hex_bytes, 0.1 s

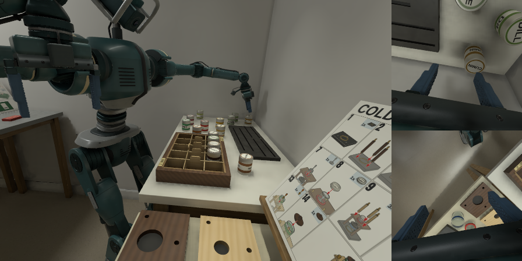R -260 84 362, -1 100 0, 65 0 76, 110. L 367 231 1190, 30 95 -3, 12 0 99, 66. Base. Camera 347, 2 32 95, 100 -5 0

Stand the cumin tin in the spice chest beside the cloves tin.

8008008008008008000007E58A38657F57EF7C1669800800800
